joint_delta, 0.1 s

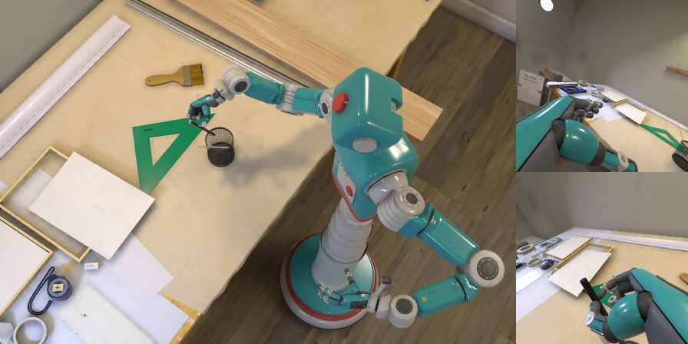R joints 14 40 28 112 55 -79 67, 373 -295 226, 53 67 -52, 70 -69 -18, 0, tips 11 21 72, 12 35 72, 4 29 44, -7 27 40, -15 27 36. L joints -67 50 61 130 -27 40 172, 227 221 246, 18 -95 -24, -98 -16 -12, 63, tips 10 8 81, 14 -69 82, 3 -70 83, -8 -70 80, -19 -69 68. Torso joints 424. Camera 527 479 1510, -18 -41 -90, -92 39 0

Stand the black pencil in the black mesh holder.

R442460513488493551442499t500503499i501497498m500500501r500500500l500500499
